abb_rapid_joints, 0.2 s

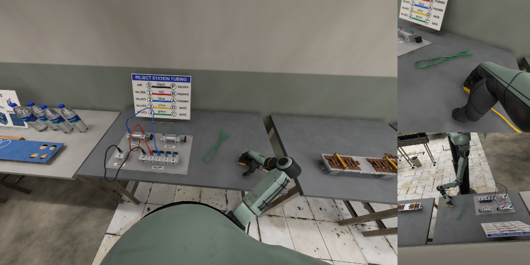R joints 68 19 100 43 -108 -28, 400 -365 25, 6 40 -91, 97 -24 -4, 47, tips 19 10 149, 19 102 150, 7 52 90, -14 48 79. Torso joints 608. Base. Head -15 48. Camera 105 -19 737, 65 -17 -74, -26 -97 0
MoveAbsJ [67.6,18.6,100.3,42.9,-107.6,-27.7], vmax, fine, tool0;
g_MoveTo 47.4;
Set_thumb [19.4,10.5,148.5];
Set_index [19.3,102.0,149.8];
Set_middle [7.5,52.0,89.8];
Set_ring [-13.8,48.0,79.5];
Set_torso [608.2];
Set_base [0.0,0.0,0.0];
Set_head [-14.8,47.9];

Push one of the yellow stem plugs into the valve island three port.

MoveAbsJ [68.9,19.9,98.3,43.1,-107.9,-29.1], vmax, fine, tool0;
g_MoveTo 47.6;
Set_thumb [19.2,10.1,148.4];
Set_middle [7.5,52.1,89.0];
Set_ring [-13.8,48.0,79.6];
